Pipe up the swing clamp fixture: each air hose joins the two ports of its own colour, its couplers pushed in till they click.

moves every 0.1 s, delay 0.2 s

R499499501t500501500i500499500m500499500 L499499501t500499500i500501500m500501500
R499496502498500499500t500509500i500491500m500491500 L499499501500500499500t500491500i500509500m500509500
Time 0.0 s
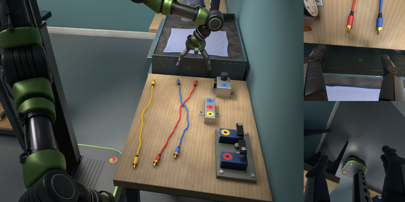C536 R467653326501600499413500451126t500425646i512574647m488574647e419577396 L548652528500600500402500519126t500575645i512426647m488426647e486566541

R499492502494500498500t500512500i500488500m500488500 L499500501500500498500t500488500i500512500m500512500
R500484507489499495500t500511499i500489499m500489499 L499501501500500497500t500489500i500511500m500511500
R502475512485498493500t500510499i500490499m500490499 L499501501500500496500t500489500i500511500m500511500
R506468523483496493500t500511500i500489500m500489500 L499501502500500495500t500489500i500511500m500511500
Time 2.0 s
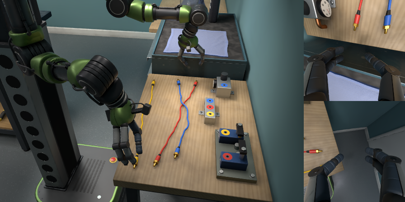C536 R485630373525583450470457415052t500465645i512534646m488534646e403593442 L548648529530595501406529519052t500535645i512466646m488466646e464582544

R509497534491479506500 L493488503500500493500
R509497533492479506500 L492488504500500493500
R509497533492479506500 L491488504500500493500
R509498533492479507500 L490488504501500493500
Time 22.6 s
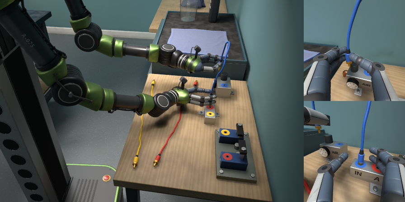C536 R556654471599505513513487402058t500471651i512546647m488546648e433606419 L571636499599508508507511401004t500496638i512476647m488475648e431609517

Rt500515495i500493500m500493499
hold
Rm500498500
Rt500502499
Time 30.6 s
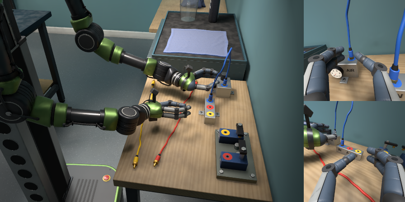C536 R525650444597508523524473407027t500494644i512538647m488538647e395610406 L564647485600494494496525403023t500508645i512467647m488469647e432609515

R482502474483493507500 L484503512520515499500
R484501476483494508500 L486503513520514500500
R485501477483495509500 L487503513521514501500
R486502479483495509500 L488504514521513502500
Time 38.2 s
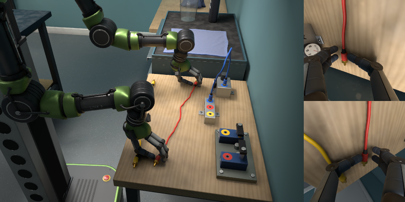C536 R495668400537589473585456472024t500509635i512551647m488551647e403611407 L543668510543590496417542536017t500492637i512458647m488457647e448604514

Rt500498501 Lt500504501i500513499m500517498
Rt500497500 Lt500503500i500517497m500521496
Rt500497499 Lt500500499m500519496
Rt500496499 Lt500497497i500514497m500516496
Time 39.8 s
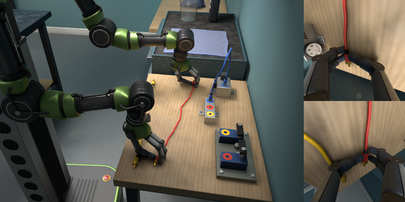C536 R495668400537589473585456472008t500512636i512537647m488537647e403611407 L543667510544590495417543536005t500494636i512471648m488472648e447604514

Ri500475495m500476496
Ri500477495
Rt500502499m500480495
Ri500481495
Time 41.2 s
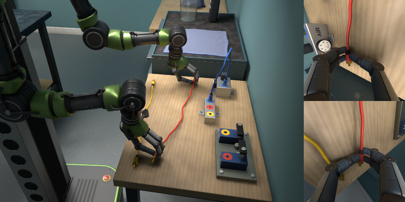C536 R496662401550585483577448464004t500506638i512526647m488527647e397611408 L543663509557580483424560526004t500496638i512475647m488474647e439607516

R508480500513503484500 L500484489480496485500
R509481500514504484500 L501485488480496486500
R510482499514504484500 L501486487479496486500
R510483499514504484500 L501486485479496487500
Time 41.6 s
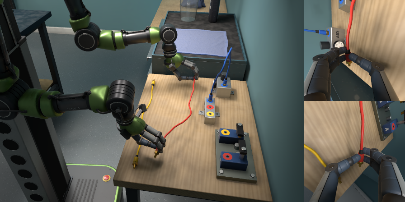C536 R499655401564576493565441453004t500506638i512526647m488527647e390610409 L544657505571564470436576508004t500496638i512475647m488474647e430609518

R512483499514504484500 L500488483478495488500
R514484499514505484500 L500489482478495489500
R515486499514505484500 L500490481478494489500
R517487499513505485500 L500491480478494490500
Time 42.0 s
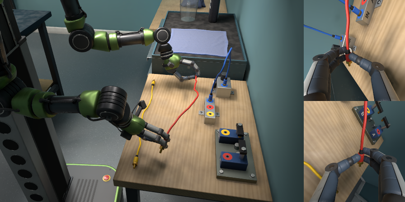C536 R503649401577564501552439440004t500506638i512526647m488527647e387609412 L544652500581544461447583485004t500496638i512475647m488474647e423610518

R518488498513505485500 L500492479477493491500
R519489498514506485500 L501492478477493492500
R520490498514506485500 L501492477477492493500
R521491498514507485500 L500493476477492494500
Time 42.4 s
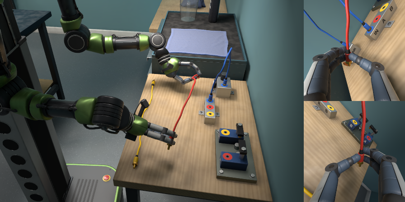C536 R510644400587549504537441428004t500506638i512526647m488527647e386609413 L545649493587524458458581460004t500496638i512475647m488474647e418611518

R522492498514507486500 L500493476477492495500
R523494498515507486500 L500494475477492496500
R524495497515507487500 L501494474477491498500
R525496497515508487500 L501494473477491499500
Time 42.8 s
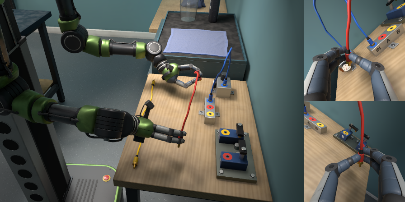C536 R517641399594533504522449417004t500506638i512526647m488527647e387609414 L546646485592508462468570436004t500496638i512475647m488474647e416611518

R527495496515508487500 L501494472477490500500
R529496496515509488500 L501494471477490501500
R531496496515510489500 L501495470477490502500
R534497496515511490500 L502495469478490504500
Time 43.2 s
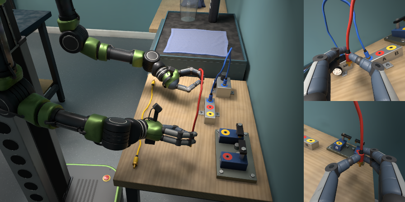C536 R526639398598518500507462408004t500506638i512526647m488527647e392610412 L546644476596499472476550417004t500496638i512475647m488474647e415611517

R538498495515512491500 L503495466478490506500
R542500494515511493500 L505496464479490507500
R543503493512510495500 L508499462482492508500
R542506493509507498500 L511504464487494508500
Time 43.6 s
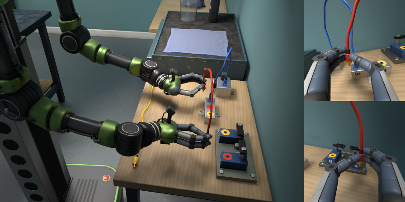C536 R538638396599507489491478403004t500506638i512526647m488527647e399611409 L547643466599499484485526405004t500496638i512475647m488474647e416611516

R534509495505504501500 L513509471493497507500
R525510496 L514511480497499505500
R514507498501500502500 L510508490500501503500
L505504496
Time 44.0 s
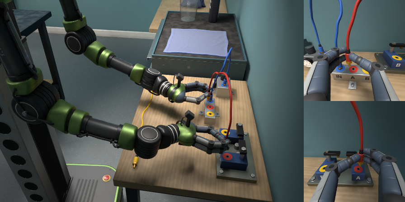C536 R552641393598506482483488402004t500506638i512526647m488527647e412610405 L551645455599506491491511401004t500496638i512475647m488474647e423610512

hold
hold
hold
L499499500
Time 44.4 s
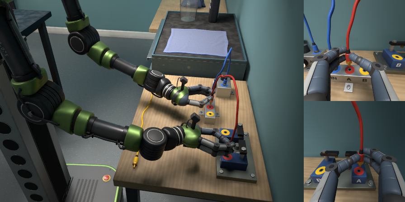C536 R555642393598508482483489402004t500506638i512526647m488527647e416610404 L553647453599508490489511401004t500496638i512475647m488474647e427609510

hold
hold
R499499502
hold
hold
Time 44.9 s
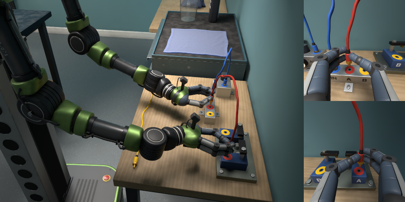C536 R555642393598508482483489402004t500506638i512526647m488527647e416610404 L553647453599508490489511401004t500496638i512475647m488474647e427609510

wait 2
L499500501
L499501501500499500500
L499503501
L499504500
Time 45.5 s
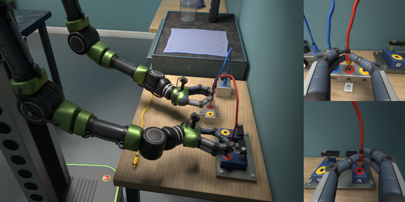C536 R555642393598508482483489402004t500506638i512526647m488527647e416610404 L553647453599508490489511401004t500496638i512475647m488474647e427609510

L499505500
L499506500
L499507500
L499507501
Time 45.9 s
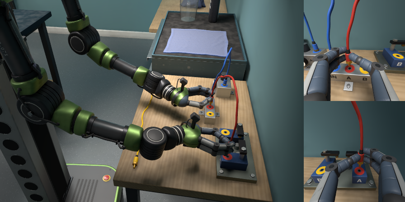C536 R555642393598508482483489402004t500506638i512526647m488527647e416610404 L553648453599508491490511401004t500496638i512475647m488474647e427609510

L499507501
L499507501
L499506500
L499507500
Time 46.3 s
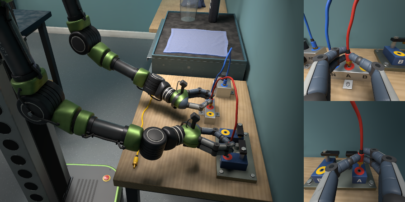C536 R555642393598508482483489402004t500506638i512526647m488527647e416610404 L553651453599508491490511401004t500496638i512475647m488474647e428609510

L499508501
L499510501
L499511501
L499511501500500501500
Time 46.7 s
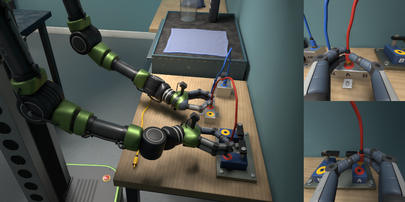C536 R554642393598508482483489402004t500506638i512526647m488527647e416610404 L553652452599507491490512401004t500495638i512475647m488474647e430609509

L498513501
L498515502
R501500500 L498516502
L498518503
